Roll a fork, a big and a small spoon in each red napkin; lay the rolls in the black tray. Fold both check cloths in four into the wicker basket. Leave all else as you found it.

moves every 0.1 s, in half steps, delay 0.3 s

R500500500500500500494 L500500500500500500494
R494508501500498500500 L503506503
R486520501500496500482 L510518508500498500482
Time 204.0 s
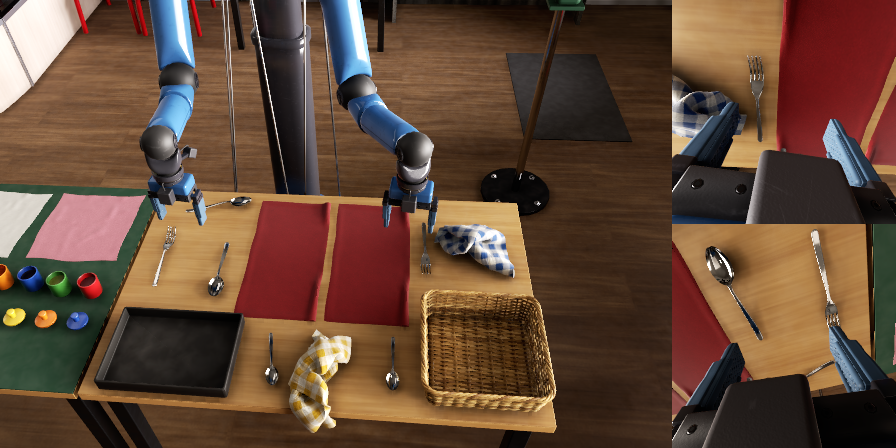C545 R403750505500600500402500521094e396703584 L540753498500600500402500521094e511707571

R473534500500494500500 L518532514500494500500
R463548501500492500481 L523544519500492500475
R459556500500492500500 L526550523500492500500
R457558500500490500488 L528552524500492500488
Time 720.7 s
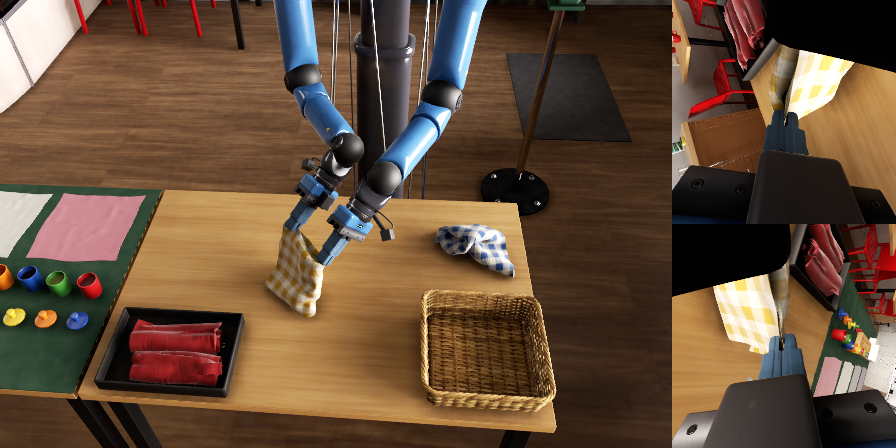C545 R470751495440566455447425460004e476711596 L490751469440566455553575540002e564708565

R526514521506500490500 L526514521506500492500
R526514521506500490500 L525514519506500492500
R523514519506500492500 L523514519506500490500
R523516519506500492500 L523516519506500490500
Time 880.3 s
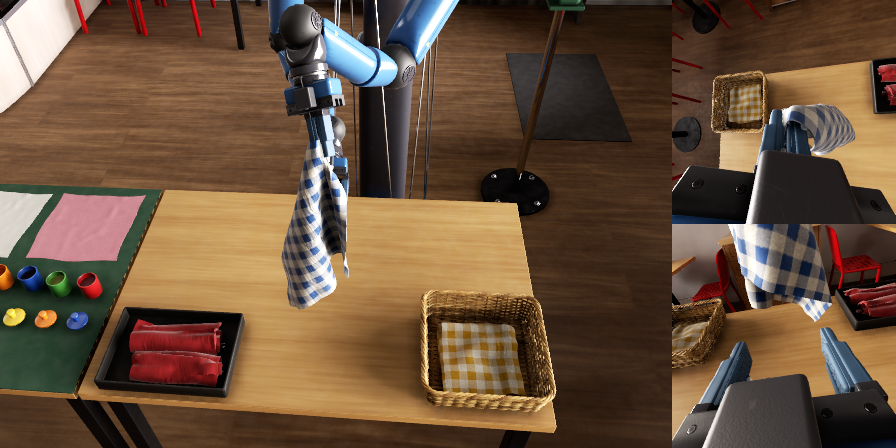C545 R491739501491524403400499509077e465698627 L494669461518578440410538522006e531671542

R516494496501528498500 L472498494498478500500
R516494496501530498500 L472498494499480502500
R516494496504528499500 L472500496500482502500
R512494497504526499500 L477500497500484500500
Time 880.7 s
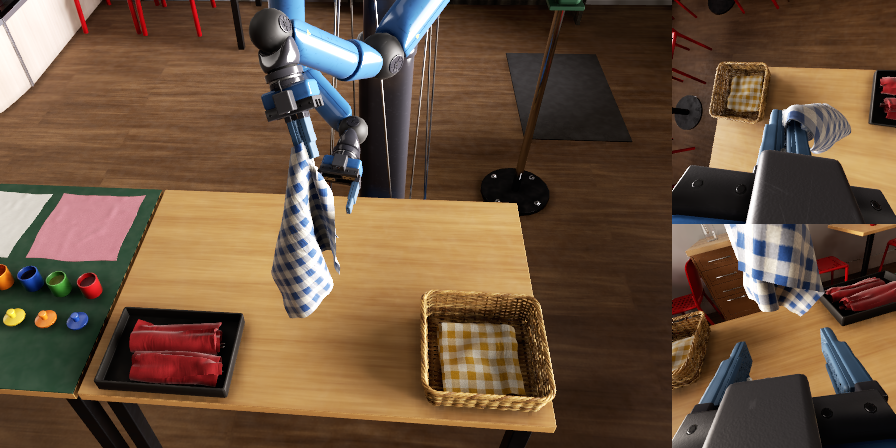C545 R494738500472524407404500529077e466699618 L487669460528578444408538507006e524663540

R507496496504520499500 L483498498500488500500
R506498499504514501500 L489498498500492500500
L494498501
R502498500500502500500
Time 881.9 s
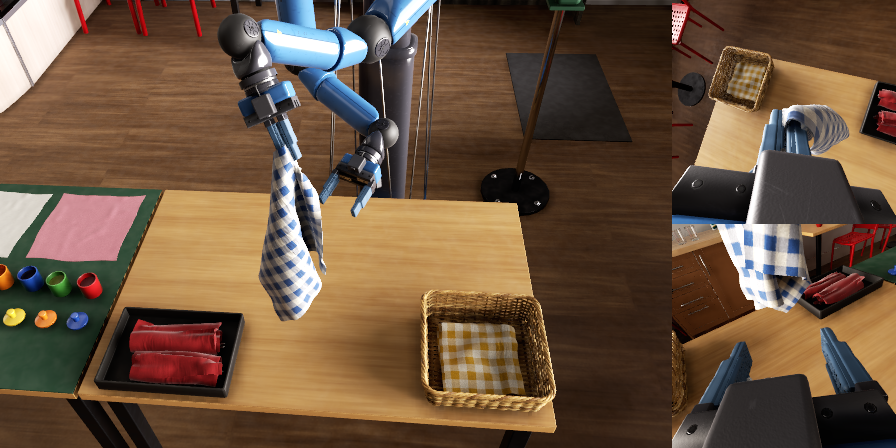C545 R498737498450527418415500552077e476700604 L480669460537578449408538492006e517652537

hold
hold
hold
hold
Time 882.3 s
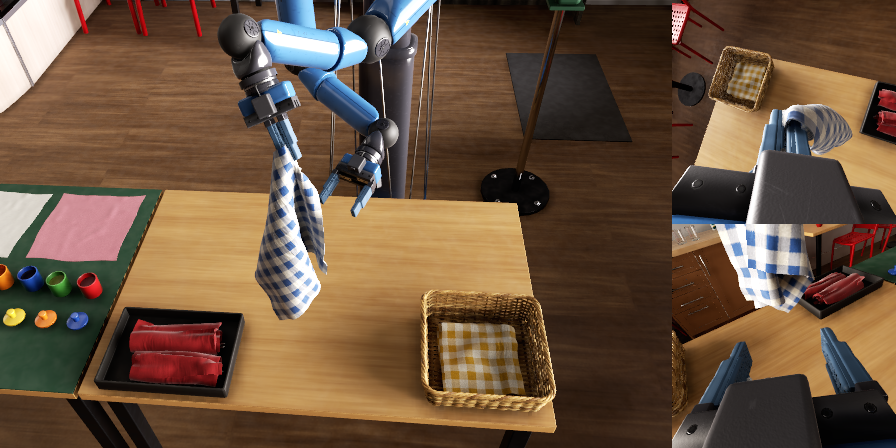C545 R498737498450527418415500552077e475700604 L480669460537578449408538492006e517652537

hold
hold
hold
hold
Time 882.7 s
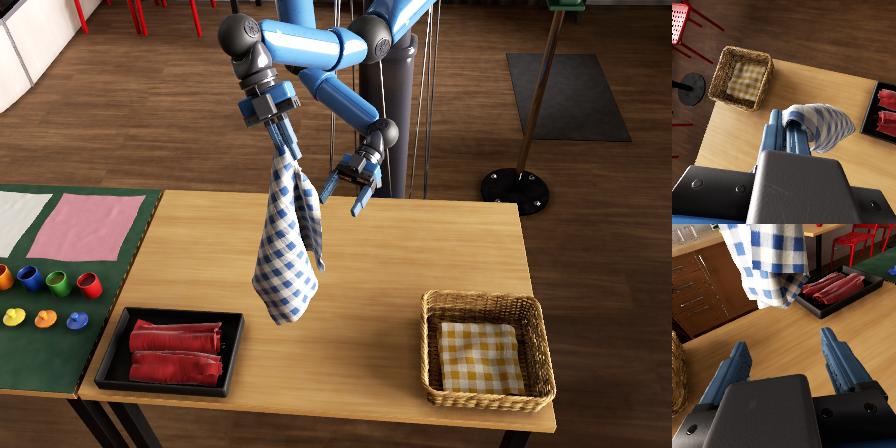C545 R498737498450527418415500552077e475700604 L480669460537578449408538492006e517652537

hold
hold
hold
hold
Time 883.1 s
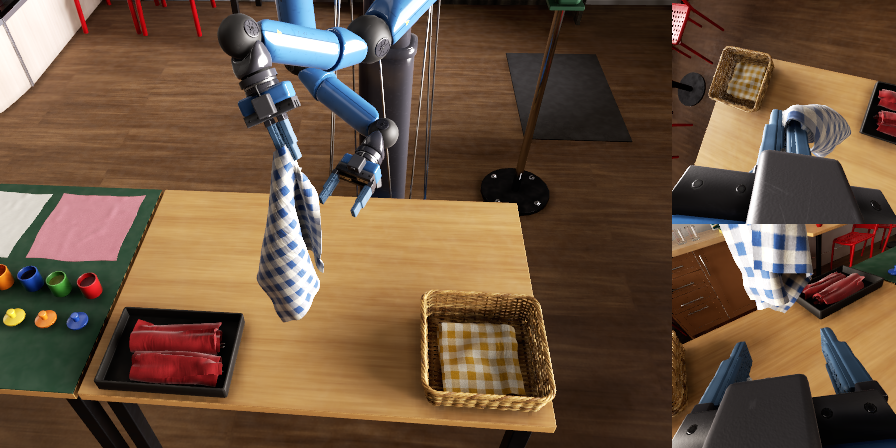C545 R498737498450527418415500552077e475700604 L480669460537578449408538492006e517652537

hold
hold
hold
hold
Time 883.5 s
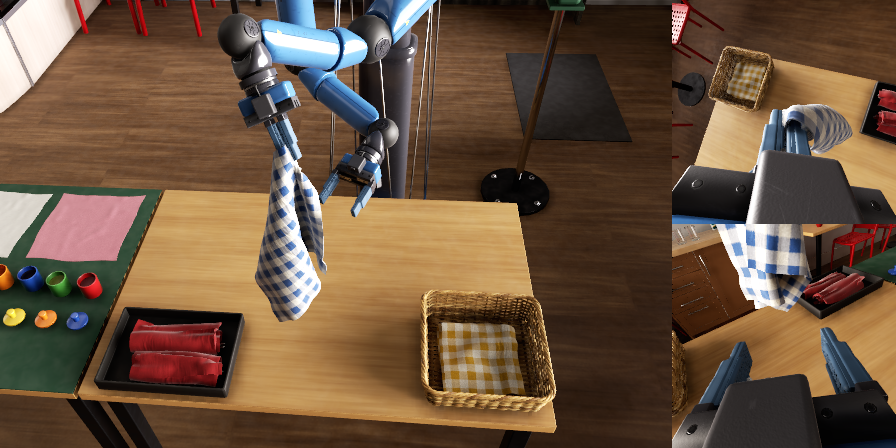C545 R498737498450527418415500552077e475700604 L480669460537578449408538492006e517652537

hold
hold
hold
hold
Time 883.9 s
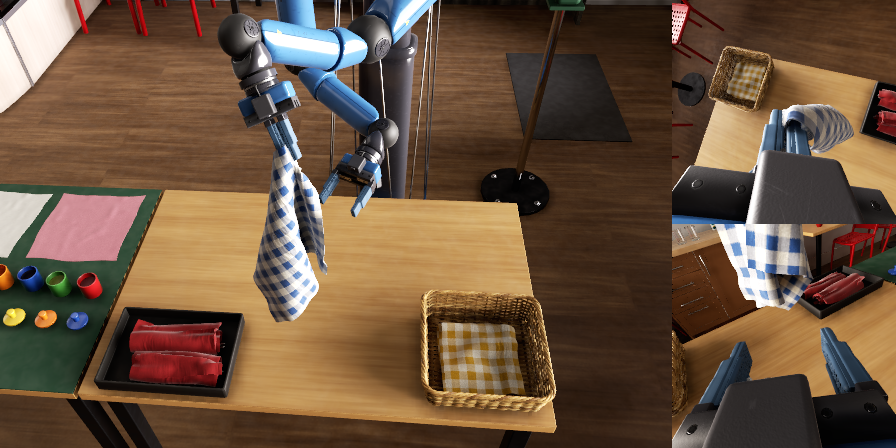C545 R498737498450527418415500552077e475700604 L480669460537578449408538492006e517652537

hold
hold
hold
hold
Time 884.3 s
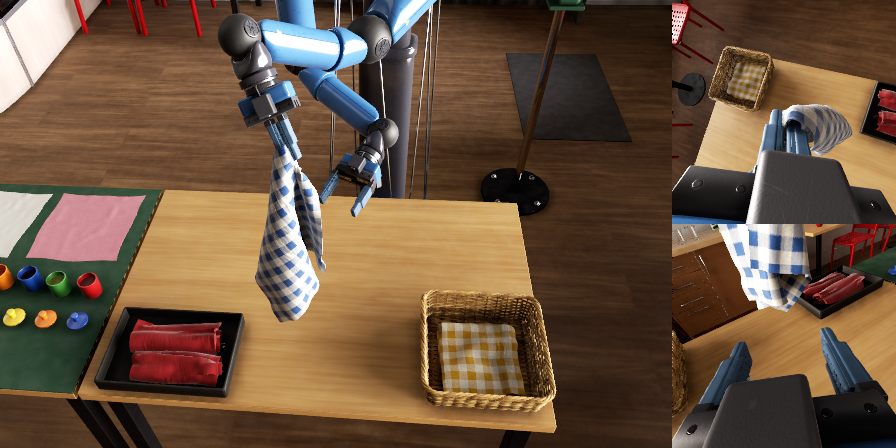C545 R498737498450527418415500552077e475700604 L480669460537578449408538492006e517652537

hold
hold
hold
hold
hold
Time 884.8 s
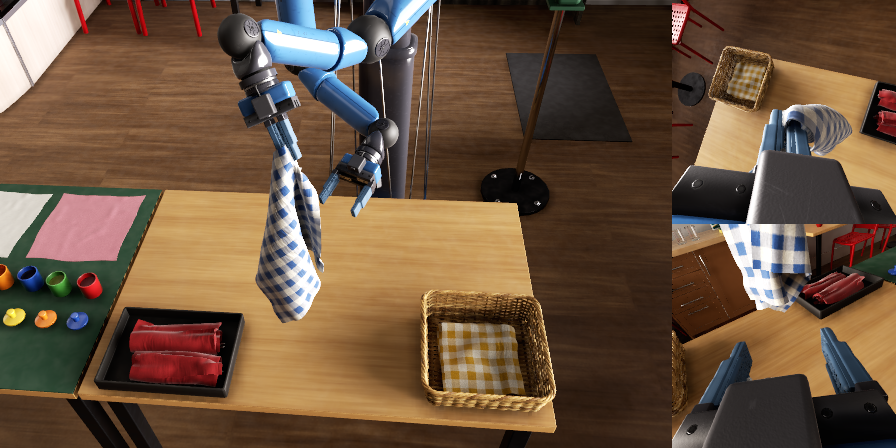C545 R498737498450527418415500552077e475700604 L480669460537578449408538492006e517652537

hold
hold
hold
hold
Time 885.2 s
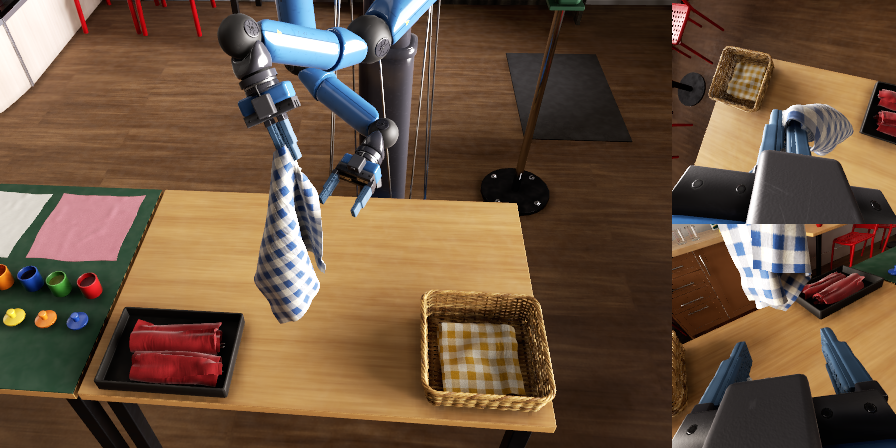C545 R498737498450527418415500552077e475700604 L480669460537578449408538492006e517652537

hold
hold
hold
hold
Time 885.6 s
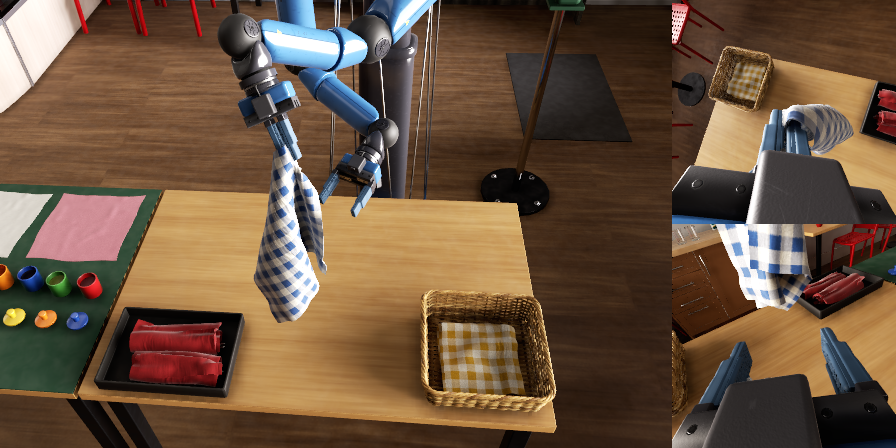C545 R498737498450527418415500552077e475700604 L480669460537578449408538492006e517652537

hold
hold
hold
hold
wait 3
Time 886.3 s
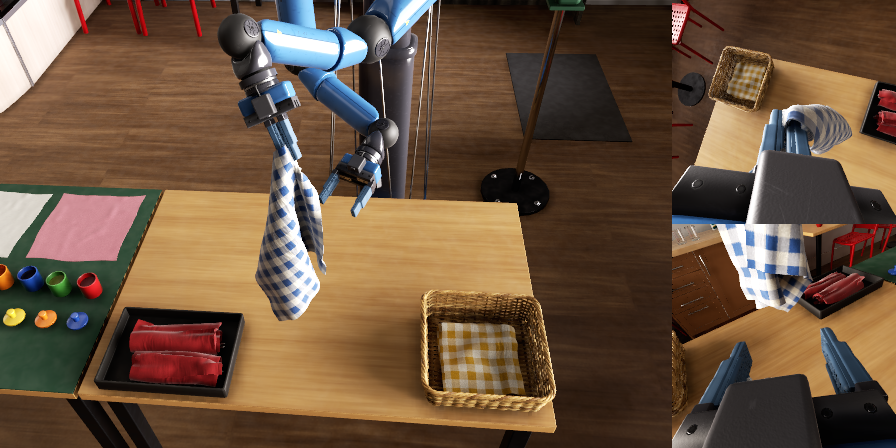C545 R498737498450527418415500552077e475700604 L480669460537578449408538492006e517652537

hold
hold
hold
hold
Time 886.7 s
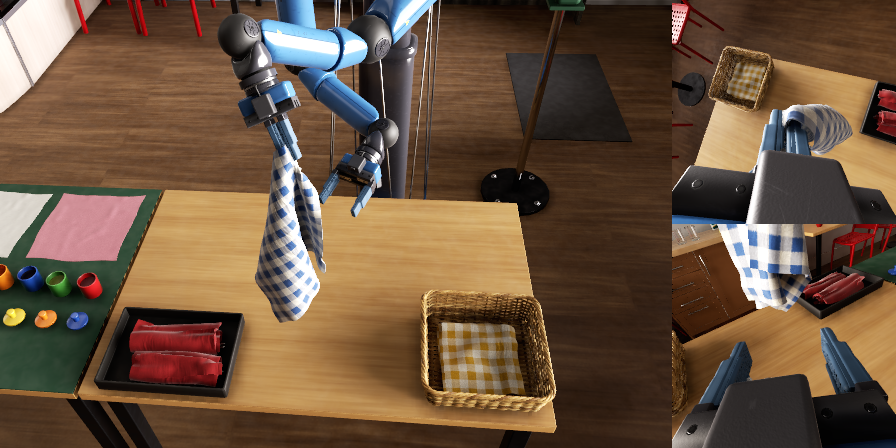C545 R498737498450527418415500552077e475700604 L480669460537578449408538492006e517652537

hold
hold
hold
hold
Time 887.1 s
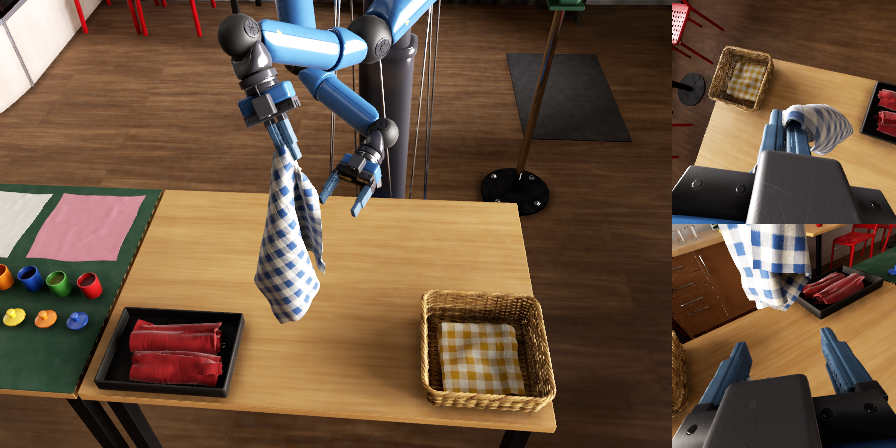C545 R498737498450527418415500552077e475700604 L480669460537578449408538492006e517652537

hold
hold
hold
hold
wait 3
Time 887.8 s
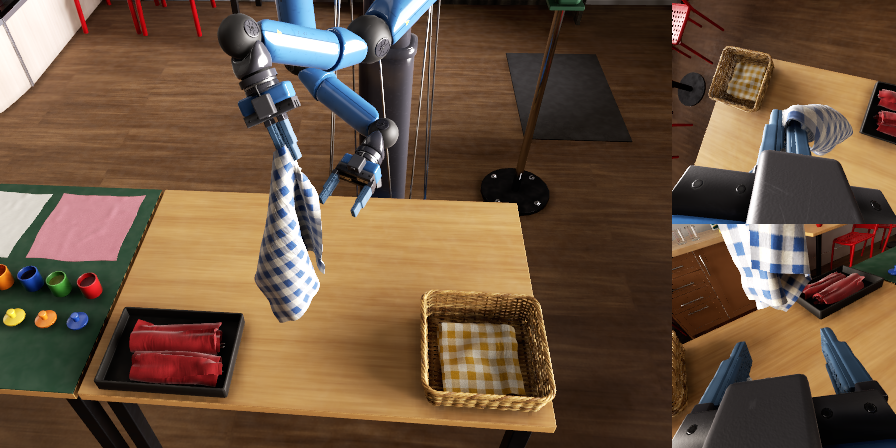C545 R498737498450527418415500552077e475700604 L480669460537578449408538492006e517652537

hold
hold
R499500504500496500500 L502500501498498509500
R496502507500490500500 L505500503496496517500
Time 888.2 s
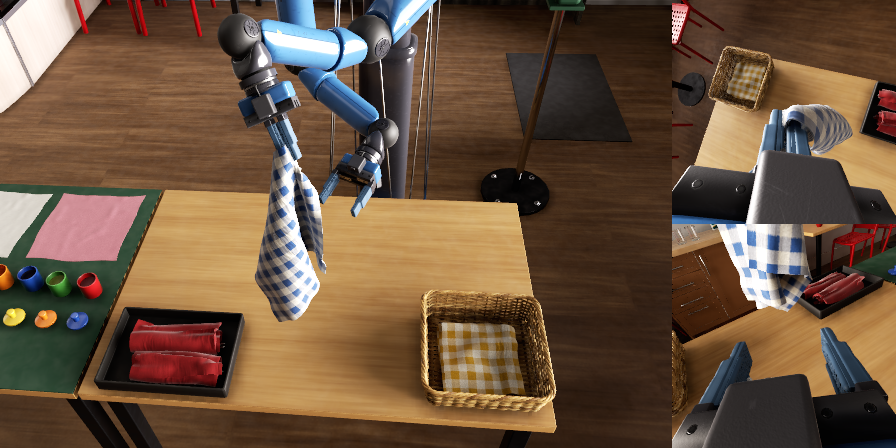C545 R498737498450527418415500552077e475700604 L480669460537578449408538492006e517652537

R492504508498484500500 L509498504494494526500
R492504510498482500500 L512496505493492530500
R492504510498480500500 L512498505493490532500
R490504511499480502500 L510498506493490532500
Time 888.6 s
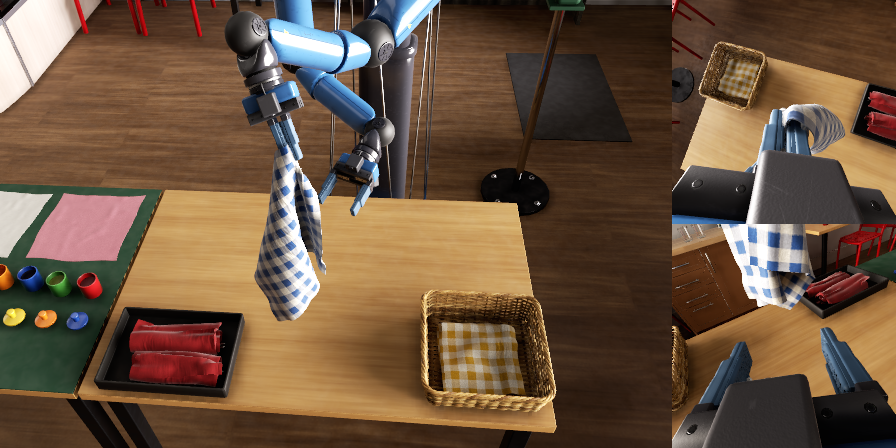C545 R497737499454527415412500547077e474700606 L481669460530580448405529490006e518654537

R490506511499482502500 L510498506495490530500
R492504508500484502500 L510498506498490527500
R492504508500484502500 L511498503500490527500
R492504508500484502500 L511500503500490527500
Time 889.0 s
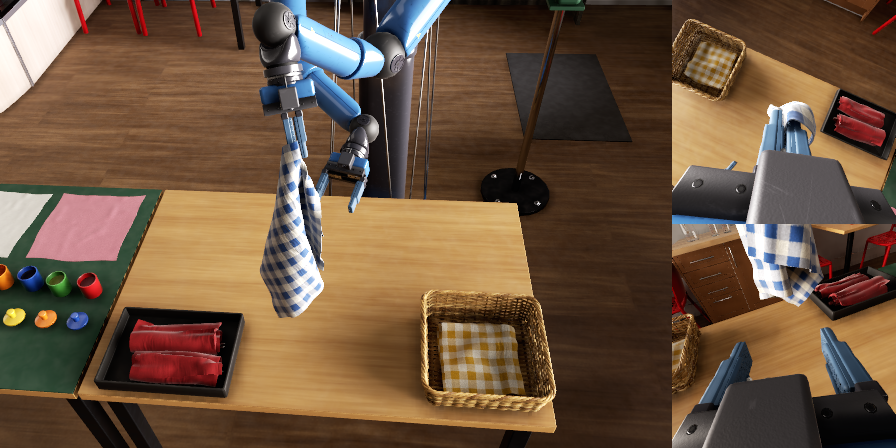C545 R495738502467526409406499534077e467700614 L484669461514583446402504482006e524662538

R492504510500484502500 L510500506500488527500
R492504508500486500500 L510498506500488527500
R492504508500486500500 L510496506502490526500
R492504508500486502500 L512498505504490526500
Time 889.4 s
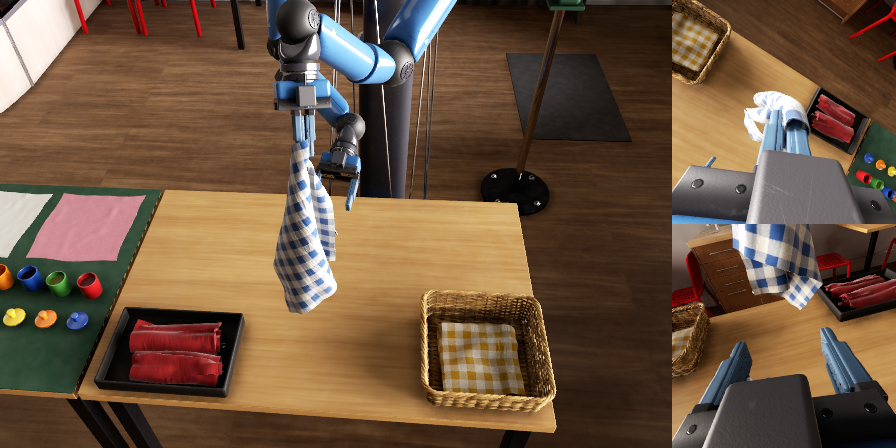C545 R493739503478526406402498522077e464699621 L486668462500584447405484474006e529667538

R491504506500488502500 L512498505504488524500
R493504506500488502500 L510500506504488524500
R493504504500490500500 L512498505506488523500
R493504504500490500500 L512498505508488523500
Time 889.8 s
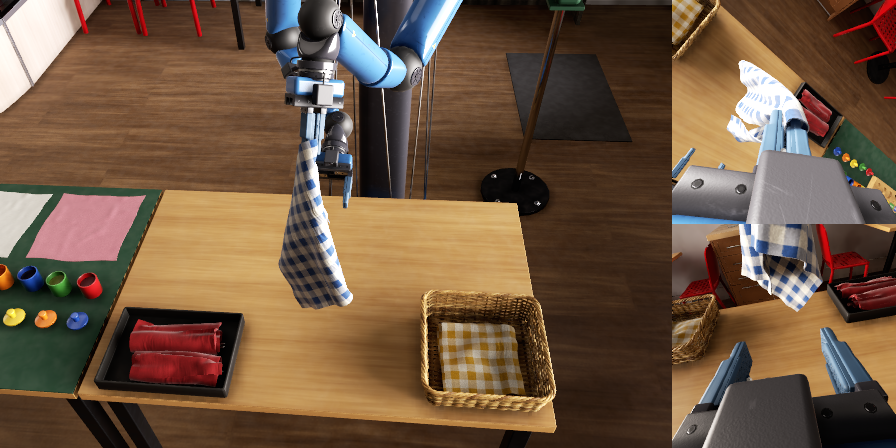C545 R491740505489526404401497510077e462697628 L488668463487584448414464464006e535672538

R491504504500490502500 L512498505508488523500
R491502504500490502500 L510498506508488523500
R492502502500490500500 L510498506508488523500
R492504502502490500500 L512498505509488520500
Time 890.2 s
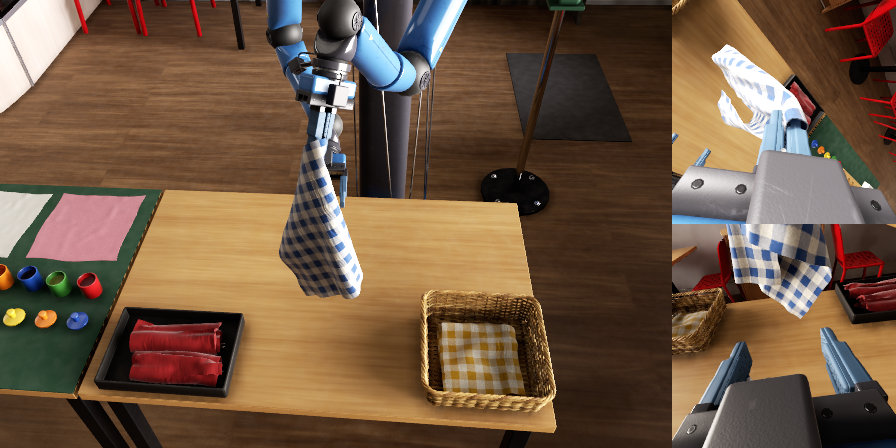C545 R489742506497527404400496502077e463696632 L491668464476584451425452454006e540675538

R492504502502490500500 L509498504509488520500
R492502502500490500500 L509500504509488520500
R492504502500490500500 L510500506511488522500
R494504501502490500500 L512498505513488521500
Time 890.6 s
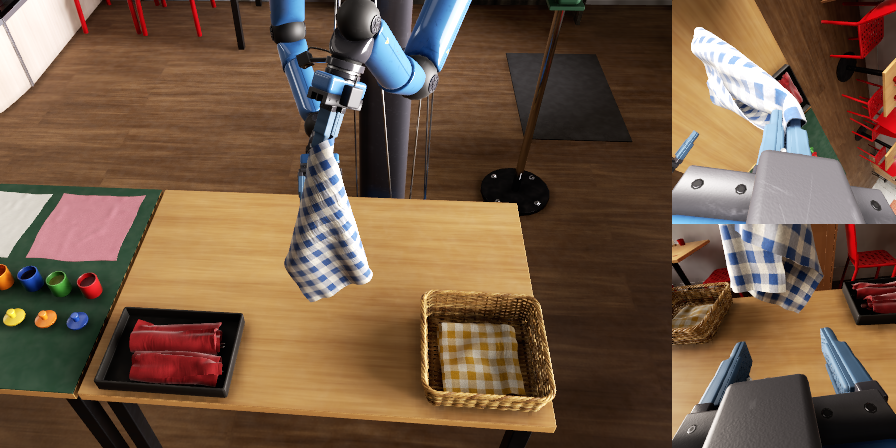C545 R487742507505528404400496494077e466696634 L493667465467582454439444444006e544677538

R494502501502492500500 L512496505513488520500
R492502500500492500500 L512498505513486520500
R492502500500490500500 L510500506513486520500
R492502502500490500500 L510498506514488517500
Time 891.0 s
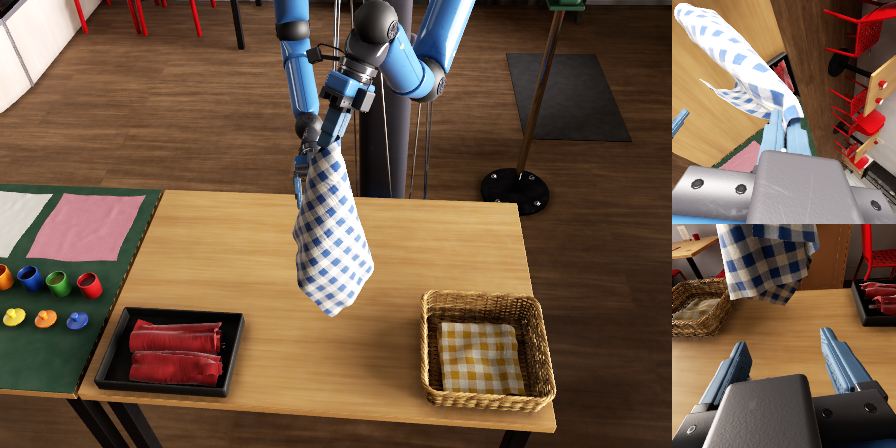C545 R486743507511528405401496487077e468695636 L495667466459581458452442435006e547678538

R494504501502492500500 L510496506515488519500
R494504499502492500500 L511498503515488519500
R494502499500490500500 L512500505516488517500
R492502502500490500500 L510498506516488517500
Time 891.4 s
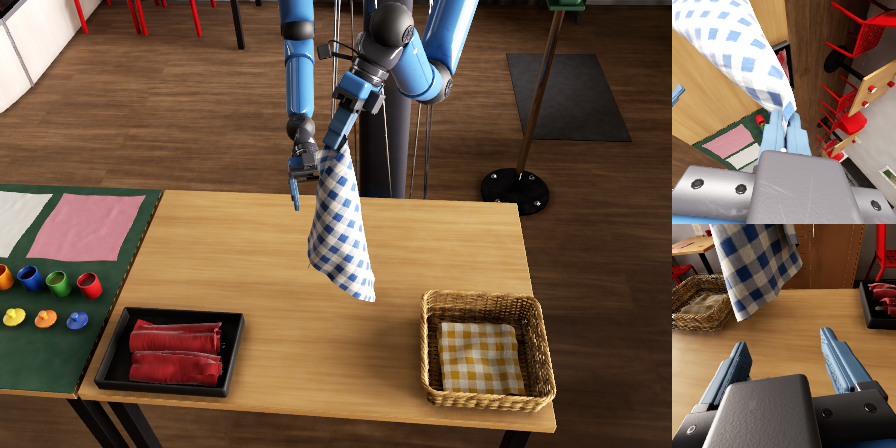C545 R484744507519529406402497479077e472695636 L498667468451579463469444423006e552680537

R492504500502490500500 L510498506517488519500
R494504499502490500500 L512498505519488518500
R494504499500490498500 L512498505520488516500
R494502499500490498503 L510498506520488516500
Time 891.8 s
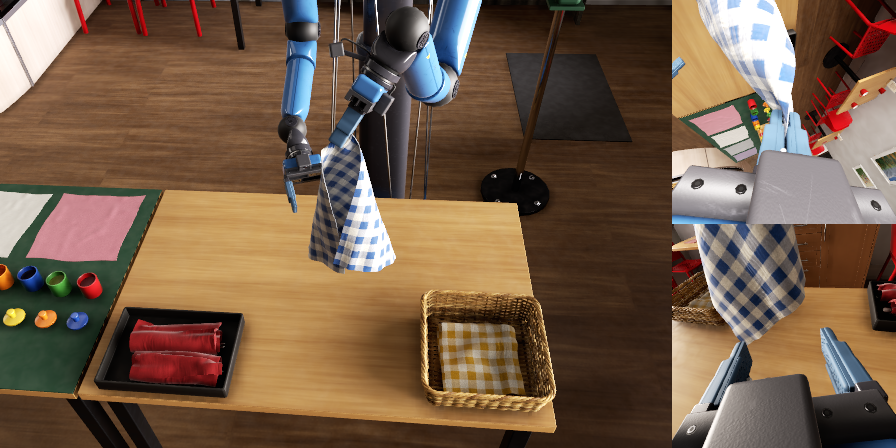C545 R483745507526529408404497472077e476696634 L500667469443576468484452414006e556681537

R494502499502490500500 L509498504520488516500
R494502499502490500500 L509498504520488516500
R493502498500488500500 L510498506520488516500
R493504498500488500500 L510498506522490515500
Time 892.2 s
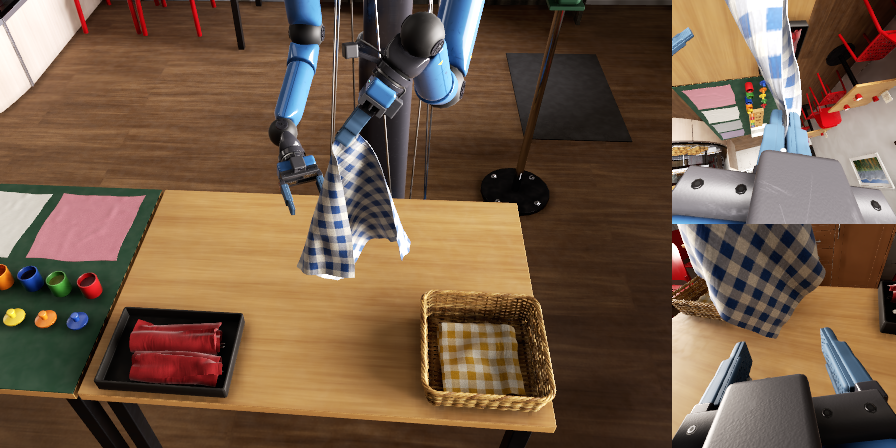C545 R481745507534529411407498464080e478697631 L502666470437573474498465406006e559681536

R495502497501488498500 L512498505522490515500
R495502497501488498500 L512498505524488515500
R493502498500488500500 L510500506521490511500
R496502499500488500500 L507500504519492510500
